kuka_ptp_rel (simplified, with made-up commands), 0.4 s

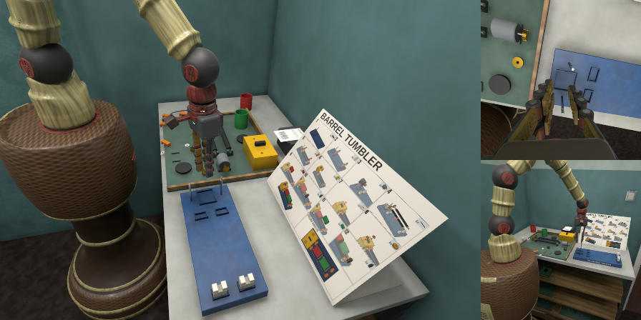R joints 34 12 28 98 -1 40 -55, 472 -303 137, 1 -1 -100, 36 -93 1, 24. Torso joints 267. Base. Camera 449 -859 604, 17 77 -62, 98 -18 4

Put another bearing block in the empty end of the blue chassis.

PTP_REL {A1 -9.52, A2 -5.74, A3 1.96, A4 6.72, A5 0.07, A6 -3.06, A7 5.33}
